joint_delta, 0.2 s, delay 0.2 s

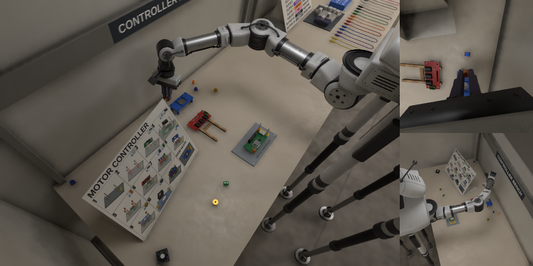R joints 12 95 -100 66 -74 78 -55, 834 258 134, -3 14 -99, 95 30 1, 11. Torso joints 685. Base. Camera 288 736 900, 34 -45 -83, -78 -62 2

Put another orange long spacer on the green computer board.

R500500500500500500500489 B491426497
